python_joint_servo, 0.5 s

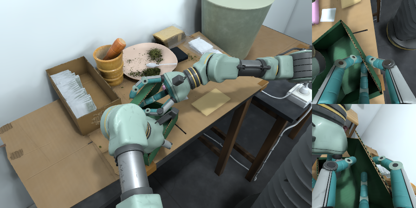R joints 52 -5 -62 70 71 -32 72, 567 288 140, 33 90 -27, 94 -31 10, 44, tips 0 -30 147, 26 15 147, -26 15 146. L joints 36 53 -35 97 112 -93 71, 491 282 41, 14 -50 -86, -95 -30 2, 10, tips 0 13 147, 11 -6 146, -12 -6 146. Torso joints 327. Base. Camera 179 539 619, 54 -43 -72, -64 -77 -2
right.servo_j([0.899, -0.086, -1.080, 1.228, 1.232, -0.561, 1.251])
right.gripper.move(0.044)
right.move_thumb(0.000, -0.030, 0.147)
right.move_index(0.026, 0.015, 0.147)
right.move_middle(-0.026, 0.015, 0.146)
left.servo_j([0.621, 0.928, -0.617, 1.696, 1.960, -1.625, 1.248])
left.gripper.move(0.010)
left.move_thumb(0.000, 0.013, 0.147)
left.move_index(0.011, -0.006, 0.146)
left.move_middle(-0.012, -0.006, 0.146)
torso.move(0.327)
base.move(0.000, 0.000, 0.000)

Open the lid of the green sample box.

right.servo_j([0.898, -0.086, -1.080, 1.227, 1.234, -0.557, 1.246])
right.move_index(0.025, 0.015, 0.147)
left.move_middle(-0.011, -0.006, 0.146)
